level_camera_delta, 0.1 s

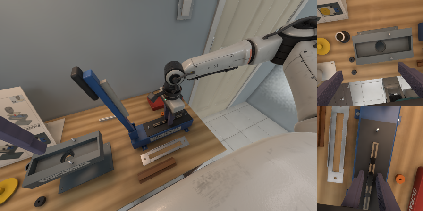R 48 437 308, 0 100 0, -40 0 92, 28. L -338 245 66, 0 100 0, 91 0 41, 128. Base. Head -24 47. Camera 517, 0 73 68, 100 0 0

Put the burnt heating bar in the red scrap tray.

R500500500500500500472 B500500500 E499499
